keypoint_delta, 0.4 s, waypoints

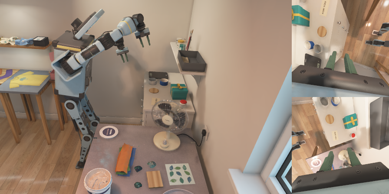R 32 501 1637, 36 93 0, 93 -36 -1, 44. L -150 743 1880, 34 93 -15, -94 34 0, 26. Base. Camera 1129, 3 52 86, 100 -6 0

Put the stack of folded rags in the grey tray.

R505502501496499498496501498 L505500500497500500497500500 B470498500
